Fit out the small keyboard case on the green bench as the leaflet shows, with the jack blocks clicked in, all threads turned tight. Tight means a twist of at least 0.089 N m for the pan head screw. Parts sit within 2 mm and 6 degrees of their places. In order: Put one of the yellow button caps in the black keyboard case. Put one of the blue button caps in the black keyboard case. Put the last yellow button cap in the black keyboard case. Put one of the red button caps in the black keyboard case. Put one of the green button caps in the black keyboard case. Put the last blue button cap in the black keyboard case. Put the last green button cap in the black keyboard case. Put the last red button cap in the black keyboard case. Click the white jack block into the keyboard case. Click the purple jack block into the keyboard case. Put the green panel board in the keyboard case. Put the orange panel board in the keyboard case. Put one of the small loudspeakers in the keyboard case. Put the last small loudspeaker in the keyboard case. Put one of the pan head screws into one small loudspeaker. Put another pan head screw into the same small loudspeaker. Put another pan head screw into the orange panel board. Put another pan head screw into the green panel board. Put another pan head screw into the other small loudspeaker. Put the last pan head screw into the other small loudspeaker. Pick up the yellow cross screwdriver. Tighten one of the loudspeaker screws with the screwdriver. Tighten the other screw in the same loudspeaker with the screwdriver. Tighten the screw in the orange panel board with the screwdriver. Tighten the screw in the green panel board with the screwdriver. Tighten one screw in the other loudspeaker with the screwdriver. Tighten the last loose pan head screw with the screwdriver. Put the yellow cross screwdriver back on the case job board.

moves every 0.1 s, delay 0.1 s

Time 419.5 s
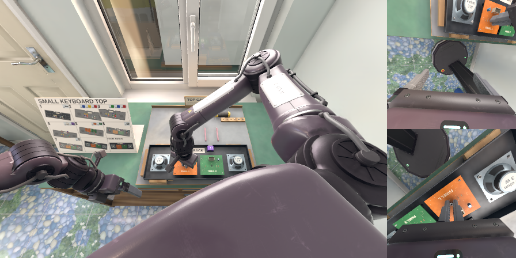C555 R487675314500600500426500567008e545565337 L436646275535593490594465501110e373547228 E470555

R501501499500555500500
R501501499500555500500
R501501499499555500500e505511497
R501501499499555500500
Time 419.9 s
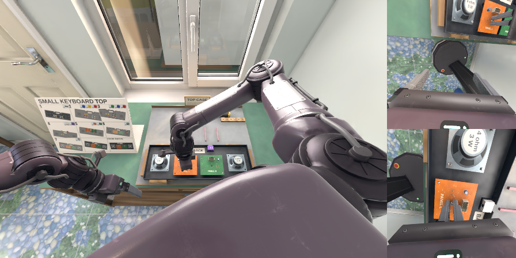C555 R486675314499600500500500600008e549571336 L436646275535593490594465501110e373547228 E470555

R501501499499555500500
R501501499500555500500
R501501499500555500500
R501501499499555500500
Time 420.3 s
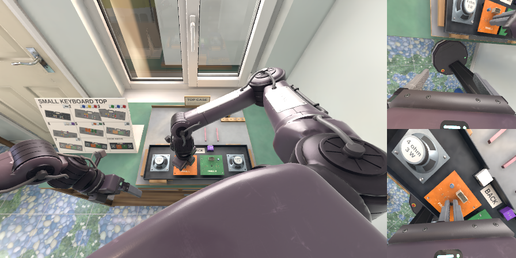C555 R486675314499600500565500576008e551574335 L436646275535593490594465501110e373547228 E470555

R501501499499555500500e502508497
R501501499499555500500
R501501499499555500500
R501501499499555499500
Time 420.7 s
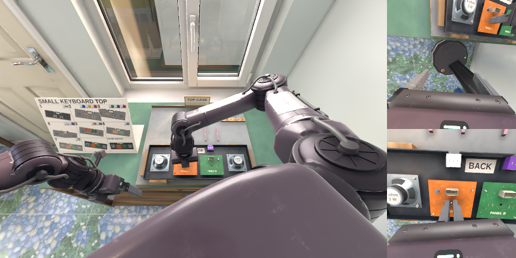C555 R487675314499600500600501493008e554579333 L436646275535593490594465501110e373547228 E470555

R501501499499555499500
R501501499500555500500
R501501499500555500500e502508496
R501501499499555500500e499502499
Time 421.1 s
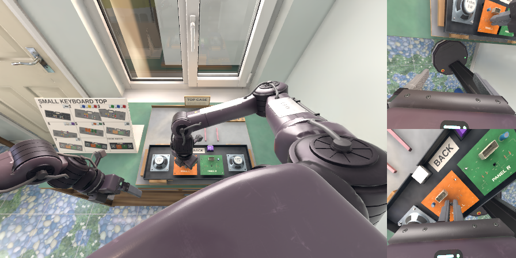C555 R487675314499600500562500422008e555583331 L436646275535593490594465501110e373547228 E470555

R501501499499556500500e498499501
R501501499499555500500
R501501499499555499500e498500500
R501501499499555499500
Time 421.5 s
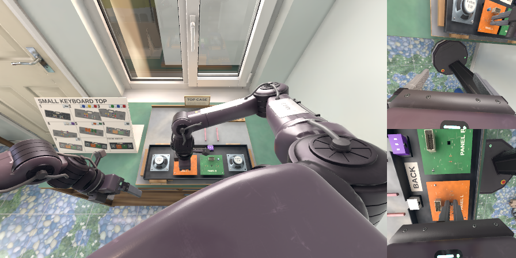C555 R487675314499600500484499401008e555583331 L436646275535593490594465501110e373547228 E470555

R501501499500555500500e499502499
R501501499500555500500e498498502
R501501499499551500500
R501501499500532500500
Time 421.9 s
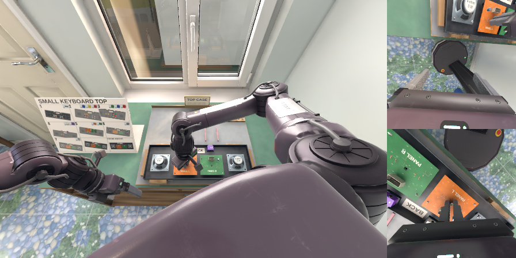C555 R487675314499600500418499443008e556583331 L436646275535593490594465501110e374547228 E470555

hold
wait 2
R501501499500500500510
R501501499500500500506
hold
